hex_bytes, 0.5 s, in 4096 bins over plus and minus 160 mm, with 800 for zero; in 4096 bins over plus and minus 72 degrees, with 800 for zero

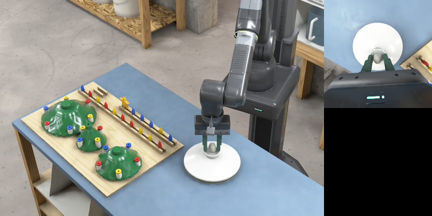R 110 1220 1301, 0 100 0, -100 0 4, 32. Base. Camera 1298, -3 63 78, 100 4 0

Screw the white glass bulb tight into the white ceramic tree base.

8028017F98037FB4BBB64800800800
